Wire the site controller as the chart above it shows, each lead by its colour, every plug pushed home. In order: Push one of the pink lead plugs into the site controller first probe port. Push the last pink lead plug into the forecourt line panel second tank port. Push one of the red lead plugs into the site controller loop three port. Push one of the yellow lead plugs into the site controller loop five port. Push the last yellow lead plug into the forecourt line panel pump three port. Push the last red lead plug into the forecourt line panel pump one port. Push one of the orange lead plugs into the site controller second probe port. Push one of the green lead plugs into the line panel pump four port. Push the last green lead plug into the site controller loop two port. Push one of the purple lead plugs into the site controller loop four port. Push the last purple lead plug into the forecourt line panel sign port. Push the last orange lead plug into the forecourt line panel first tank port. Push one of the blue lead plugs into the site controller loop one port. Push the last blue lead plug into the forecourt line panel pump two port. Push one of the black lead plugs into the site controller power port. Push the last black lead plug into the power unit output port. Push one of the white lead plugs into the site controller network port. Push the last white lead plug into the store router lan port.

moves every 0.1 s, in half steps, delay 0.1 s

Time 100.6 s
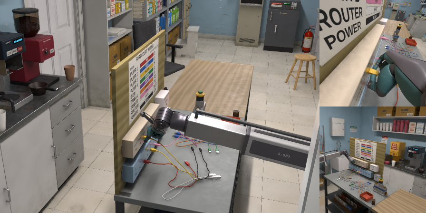C523 R489708642450586509530508595000t514534604i518562604m507532570r492529564l482531556e532668604

Rt503494500i499508501m500502511r500501506l500500507
Ri500504500m499503513l500501510
Ri500499500r499500506l500500504
Ri500498500m499503506r499500505l500500505
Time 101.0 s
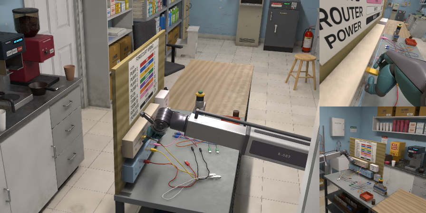C523 R489708642450586509530508595010t517527604i518570605m507534582r492530571l482531564e532668604

Rm500501503r499500504l500500505
Rm500502503r500501503l500501505
Rr500501502l501501502
Rm500502502r500501502l501501502
Rm500501502r500501501
Rm500501502
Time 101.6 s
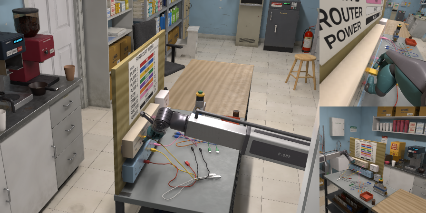C523 R489708642450586509530508595010t517527604i517568605m506536587r491531578l482532570e532668604

Rl500501501
R508490500
R528470494
R553458489500506498500t500504500i500496500m500500499
R576462487499518496500t501505500i501495500
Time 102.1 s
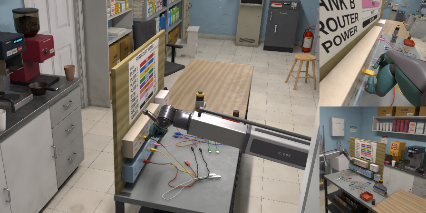C523 R495702641451587510532507595010t517528604i517568605m506537588r491532579l482532571e538663602

R590482490497526493500i501495499
R597504496498528491500i501495499
R596526502500530492500t500502500i501495499
R588546510498532491500i501495499
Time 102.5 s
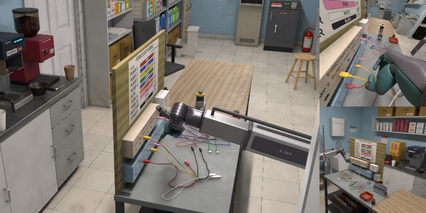C523 R516702639458589518551507586002t518532604i519561604m506537587r491532579l482532571e550662599

R581560515496532491500t499503500i500496499
R576566518496532491500t500503499
R572572519498532491500t500504500
R565574522498532491500t500504500
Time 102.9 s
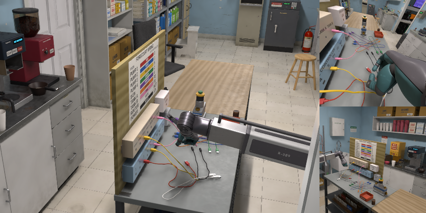C523 R534717643468591525570505571000t518536604i519557604m506537587r491532579l482532571e557674601

R548580526495532493500t500501499i500498499m500499500
R522586531493530492500t500504497i501494497m500498497r500499496l501499498
R496588538493530492500t500501500i500501500m500500501r500500499l501500500
R473582541495530495500i500502501m500501501l500500501
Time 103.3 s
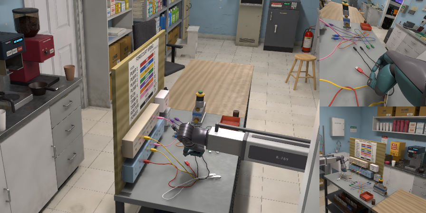C523 R540735650479594528585504553000t517540603i520554602m506535585r492531577l482532569e552688610

R477566542495522495500
R498546536496510497500
R513528525500504500500
R510514512
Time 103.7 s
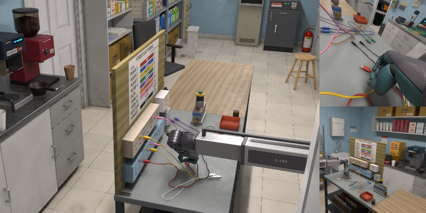C523 R539747657484594528590503543000t517539604i519557603m506537587r491532578l481532571e546698619

R503504505
hold
hold
hold
R504512519498504500500
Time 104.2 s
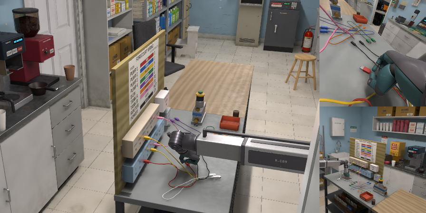C523 R539747658483594529590503543000t517539604i519557603m506537587r491532578l481532571e547698619

R509522537498508500500t500498500i499502501
R508518530t500494501i499505501
R503508513t500491500i498508501
R500504502t500492501i499507501
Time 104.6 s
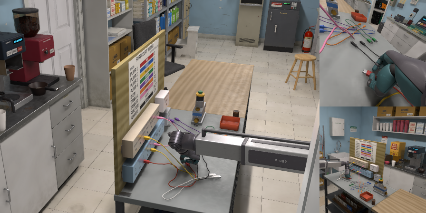C523 R541751663485595528592503540000t517534604i518561604m506537587r491532578l481532571e547701625

hold
R500504502t500498499
R500504502t500500499
R500504500
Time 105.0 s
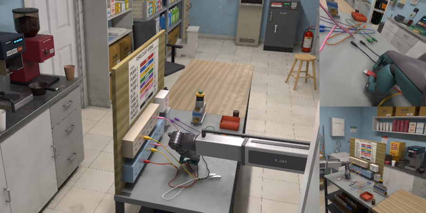C523 R541751663485595528592503540007t517529604i518565605m506537587r491532578l481532571e547702625

R500506500
R500510502
R498512502
R498514500
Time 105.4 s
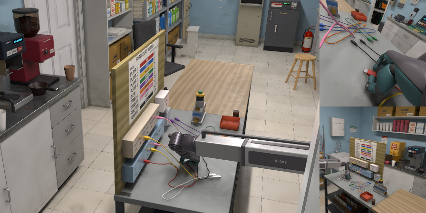C523 R541753663485595528592503540006t517530604i518566605m506537587r491532578l481532571e547703625

R500514500t500501500i500498500
R500508502t500505500i501495499
R500506502
Ri500496500
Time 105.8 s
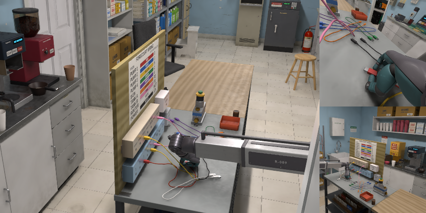C523 R541755663485595528592503540001t518533604i519561604m506537587r491532578l481532571e547705625

R498506500t500501500i500496500
Rt501504497i501494497m500499498r500499498l501500499
Rt501511494i502489493m500498496r500499496l502499497
Rt502517490i504485489m500498496l502499496
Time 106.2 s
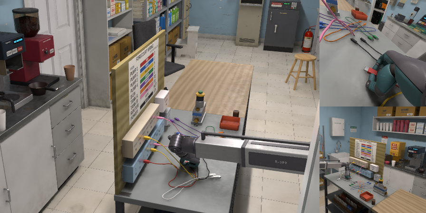C523 R541755663484595528592503540000t518534603i519559603m507536585r492531577l482532569e547705625

R500502502t501516491i503485490m500498496r500499496l502499496
R500496502t501518490i503484490m500498496r500499496l502500496
R500490502m500498496r500499496l501500496
R500484500t501514492i502487493m500499496r500499496l501499496
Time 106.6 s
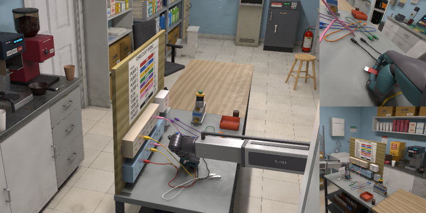C523 R541754663485595528592503540000t517536604i520559603m507533580r492530572l483531564e547704625

R500482500t501509495i501491496m500499496r500499496l501499496
R500476502t501507495i501492496m500499496r500499496l501500496
R500468502m500499496r500499496
R500462500m500499496r500499496
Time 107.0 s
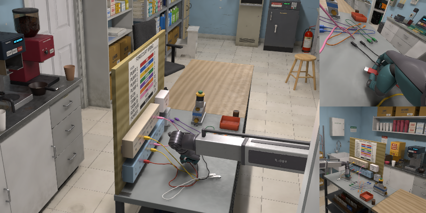C523 R541749663484595528592503540000t518536604i520559604m507532575r492529568l484530559e547699625

R500460500m500500496r500500496l500501499
R498474502
hold
Rm500501498r500500497
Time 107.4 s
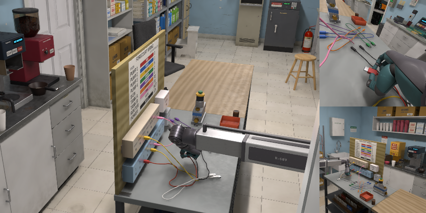C523 R541743663485595528592503540000t518536604i520559604m507532571r492529565l483531557e547695625

R500500500
R504498499
R524484493
R542468484
R533456460502496500500
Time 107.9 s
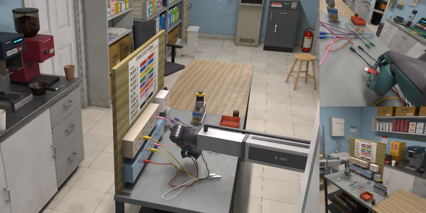C523 R544741662485595528592503540000t518536604i520559604m507533570r492528564l483531557e552691623

R510450435502492500500
R480452422502490500500t501509494i501489493
R457458422502488500500t502511493i502487492
R445462421502484502500t502513492i503486491
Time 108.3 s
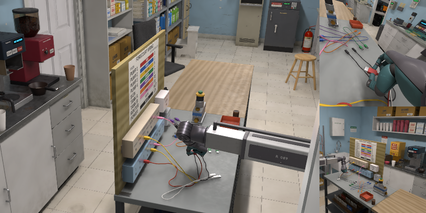C523 R544730648482594529589503546000t518536604i519559604m507533570r492528564l483531557e553683607

R443464421502480502500t502515491i503485490
R440466424503476505500t502517489i504483488
R436466427503474505500t502518488
R430466434503470505500i503483488
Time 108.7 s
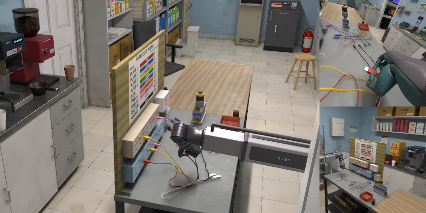C523 R531722630475593528580504560000t518536604i519559604m507533570r492528564l483531557e547677590

R426466444503466507500
R422466453500464508500
R420468461500464508500
R422472471502464509500
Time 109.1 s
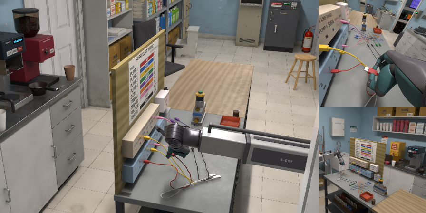C523 R514714617465591522562506578000t517536604i519559604m507533570r492528564l483531557e541671579

R425476478502464509500
R428482485500464508500
R431486489500466510500
R438494501500476508500
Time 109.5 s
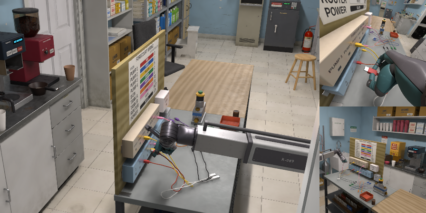C523 R497709612455589512539507592000t517536604i519559604m507533570r492528564l483531557e536668577

R451502510499488504500
R471504510
R488502508500498502500t502516489i503485490l501500500
Rt502511492i502489493m500499499l500500499
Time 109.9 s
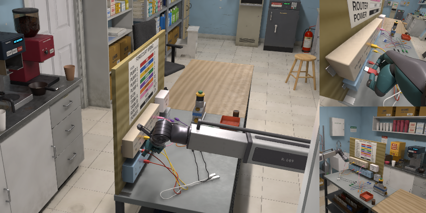C523 R488709612452587508531508595000t517536604i519559604m507533570r492528564l483531557e531668579

Rt501507495i501492496
hold
Rl501500501
hold
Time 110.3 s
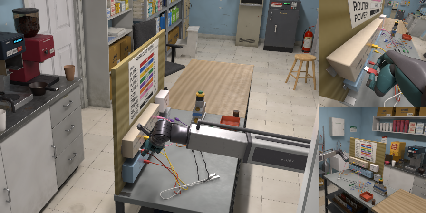C523 R488709612452587508530508595000t518536604i519560604m507532569r492528563l483531556e531668579

hold
R495498503496498489500
R492498507490498478500
R492496509489498475500
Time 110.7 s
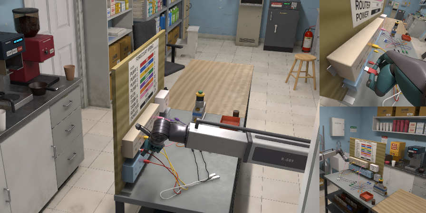C523 R487709613459591504530509595000t518536604i519560604m507532569r492528563l483531556e527666581

R492496507490498478500
R493498505495500487500
R491500504497500495500
R493500505494500501500
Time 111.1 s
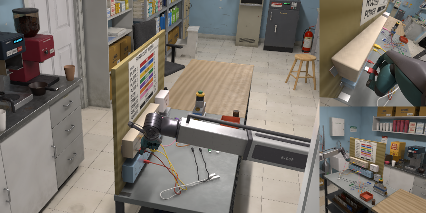C523 R486709613469595500531510595000t518536604i519560604m507532569r492528563l483531556e521663584

R493498505491500502500
R495498503505500497500
R495500503520500494500
R495502503509500498500
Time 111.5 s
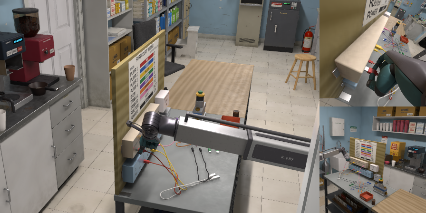C523 R485708614470595503531506595000t517536604i519560604m507532569r492528563l483531556e519664583

R496502501493500503500t502508495i502490494m500501501
R497500504491500502500t502510494i503488493
Rt502512492i503487491
Rt502514491i501485490
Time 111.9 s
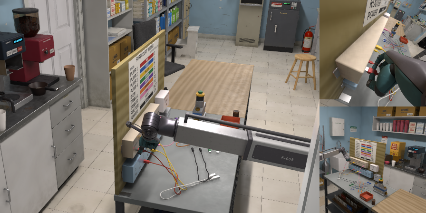C523 R485708614469595500531510595000t518536604i524559604m507533570r492528563l483531556e520663584

Rt502516490i498484489
Rt503515490i502485490
Rt503510493i502490494m500499499
Rt503507495i501492496
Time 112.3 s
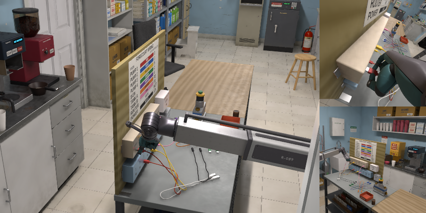C523 R485708614469595500531510595000t517536604i520559604m507533570r492528563l483531556e519663584

Rt503508495
Rt502510494i500489494
Rt502512492i502487492m500501500
Rt503514491i503485491
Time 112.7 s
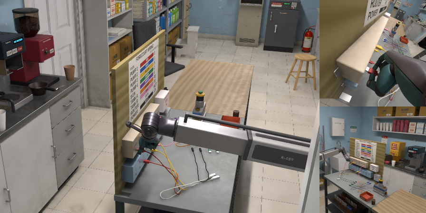C523 R485708614469595500531510595000t517536604i519559604m507532569r492528563l483531556e519663584

Rt503510494i502489494
Ri500489493
R495500503500502502500t503514491i501486490
R489498502501502506500t503516489i501484488
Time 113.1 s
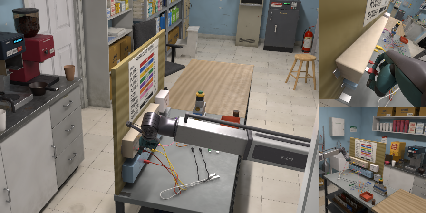C523 R485708614469595500531510594000t517536604i520559604m507533570r492528563l483531556e519663584

R487498503502504509500t504518487i503482487
R487500503502504509500t504517489i503483489
R485500503504504511500t504518487i503483488
R483502505505506513500t504519487i504482488
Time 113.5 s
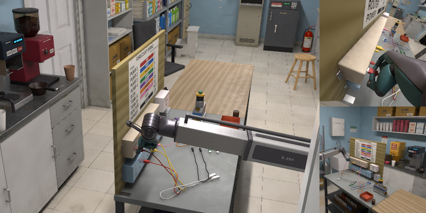C523 R483708614462592503533511594000t516536604i519559604m507533570r492528563l483531556e520664583

R480502506505506515500t505519487i504482487
R478502506503506515500
R481500504504504511500
Rt505518488i504481486
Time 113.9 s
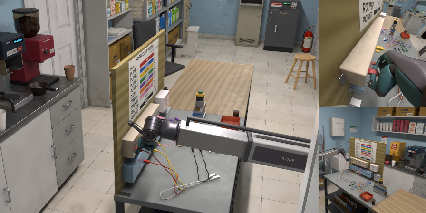C523 R481708615453588508537511592000t514537604i519559604m507533570r492528563l483531556e521666582

hold
hold
hold
R496502501500494500500t504509495i502490494
R502502500500490500500t501500500i499500500r500500499l501500500
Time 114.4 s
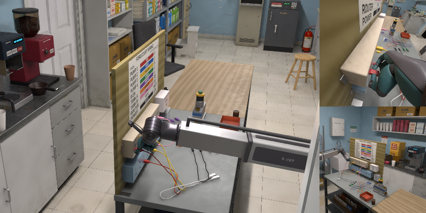C523 R481708615452587508536511593000t513537603i519559604m507533570r492528563l483531556e522666582

R502502500500492498500t500499500i500501500r500501500l499500500
Rt499499500r499500500l500500501
Rt499499500i501500500r499500500l500500501
Rt500498500i500501500r500499500l501500500
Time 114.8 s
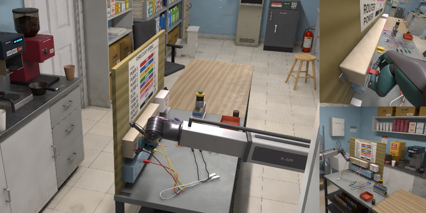C523 R481708615452588506532510594000t513535604i519562604m507533570r492529564l482531556e524666582

Rt500495501i499504501m500500501l501500501
Rt501491500i498508501m500501508r500500505l500500506
Rt503493500m500502509r499502509l500499508
Rt503497499i499503500m500502509r499502508l500501507
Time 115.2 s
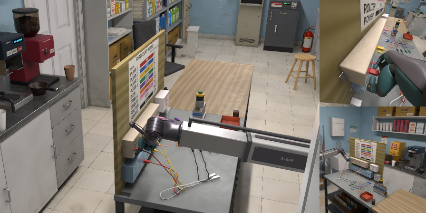C523 R481708615452588506532510594009t514527604i518569605m507533576r492529569l482530561e524666582

Rt503500500m500503508l500501504
Rm500501503r500501503l500501502
Rm500501503r500501503l500501502
Rm499501503r500501503l500501502
Rr500501503l500501506
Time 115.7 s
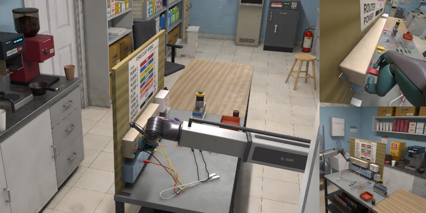C523 R481708615452588506532510594010t517527604i517569605m506536583r492531576l482532566e524666582

Rm499501503
Rm500501503
R502496502m500501504
R517480497m500501504
R536464495498502500500m500500502
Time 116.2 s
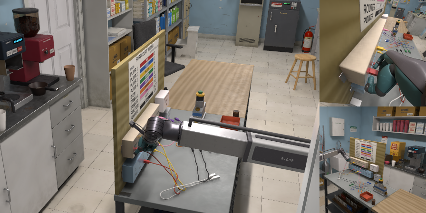C523 R482707615452588506532510594011t517527604i517569605m506536587r492532578l482532570e525665582

R560464508498512500500m500500499
R576474526500522498500m500500499
R581484544500528498500
R580496556498532498500
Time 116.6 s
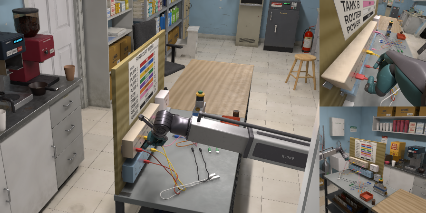C523 R496700618454588511542511590010t517527604i517569605m506536587r492532578l482532570e536659584

R579502562499534496500
R579500564499532496500
R579500564499532496500
R579500562499532496500
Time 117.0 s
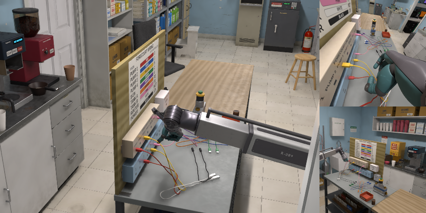C523 R514700631459589521563511577010t517527604i517569605m506536587r492532578l482532570e544659594

R575500559499532496500
R572502558498530498500
R559502549500526498500
R546500536500520498500
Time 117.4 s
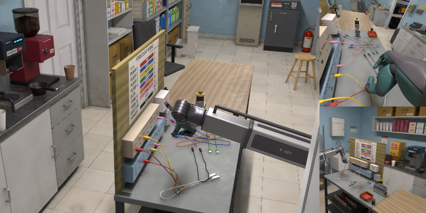C523 R530700644466590528579511561010t517527604i517569605m506536587r492532578l482532570e551659604

R523500519
R507500508500504498500
R500502502
hold
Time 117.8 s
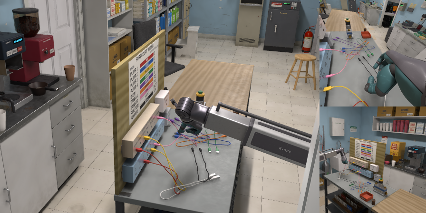C523 R535700647469590531583510555010t517527604i517569605m506536587r492532578l482532570e552659606

hold
hold
B504499500
B516498500
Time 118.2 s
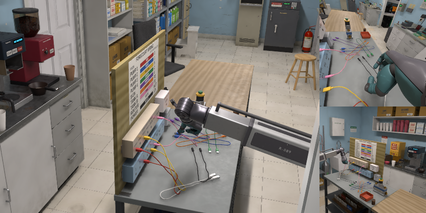C523 R535700647469590531583509555010t517527604i517569605m506536587r492532578l482532570e552659606

B530496500
B540495500
B543494500
B538495500
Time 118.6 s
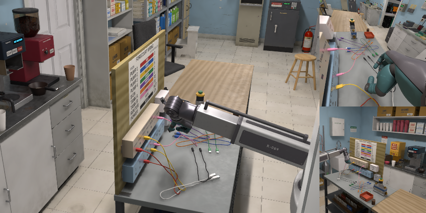C523 R519700654469590531583509555010t517527604i517569605m506536587r492532578l482532570e536659613

B525497500
B510499500
hold
hold
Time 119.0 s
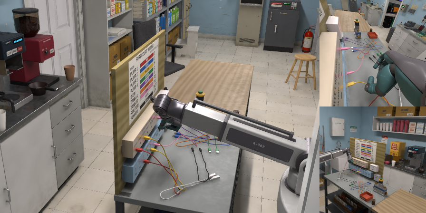C523 R514700656469590531583509555010t517527604i517569605m506536587r492532578l482532570e531659615

hold
hold
hold
hold
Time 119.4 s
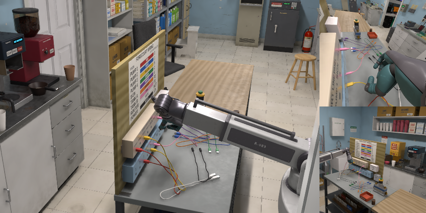C523 R514700656469590531583509555010t517527604i517569605m506536587r492532578l482532570e531659615

R503502505500502500500
R517510524500508500500
R534520544498516500500
R548528561498524498500
